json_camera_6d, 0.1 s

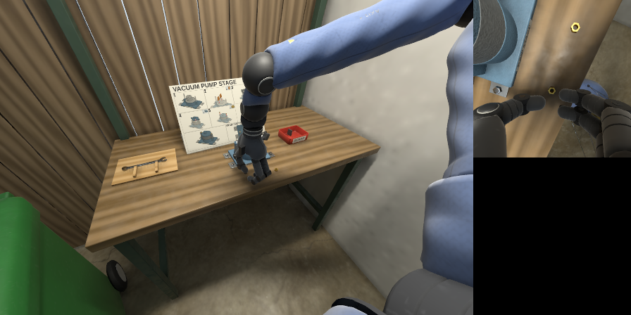R 47 67 624, -1 78 63, 64 49 -59, 20, tips 0 -22 158, 15 20 160, -15 20 160. Base. Head -13 39. Camera 474, 0 -77 -63
{"arm": {"position": [0.047, 0.067, 0.624], "rotation": [0.768, -0.395, 0.503, 0.640, 0.487, -0.595], "gripper": 0.020, "thumb": [0.000, -0.022, 0.158], "index": [0.015, 0.020, 0.160], "middle": [-0.015, 0.020, 0.160]}, "base": [0.000, 0.000, 0.000], "head": [-0.223, 0.680]}

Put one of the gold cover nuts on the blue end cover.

{"arm": {"position": [0.047, 0.069, 0.627], "rotation": [0.768, -0.395, 0.503, 0.640, 0.487, -0.594], "gripper": 0.020, "thumb": [0.000, -0.023, 0.159], "index": [0.015, 0.021, 0.160], "middle": [-0.015, 0.020, 0.160]}, "base": [0.000, 0.000, 0.000], "head": [-0.222, 0.680]}
